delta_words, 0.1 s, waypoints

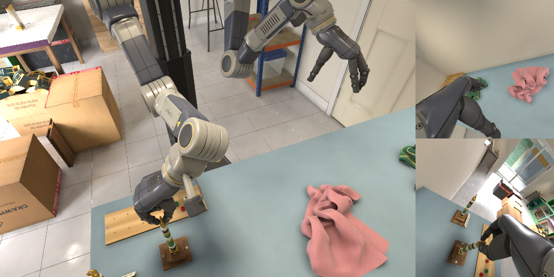R -142 492 265, -1 100 0, -99 -1 -14, 0, tips 15 38 124, 17 56 124, 6 46 63, -10 43 56, -22 42 50. L 308 364 571, 1 100 -9, -78 6 62, 96, tips 15 12 123, 21 -106 124, 4 -106 125, -13 -107 122, -28 -104 102. Base. Camera 1485, -5 69 72, 100 8 0

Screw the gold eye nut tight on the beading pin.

R near 1 ccw 13 open 12t500489500i499510500m500498506r500498504l500499503 L left 1 tipaway 0 B500500500
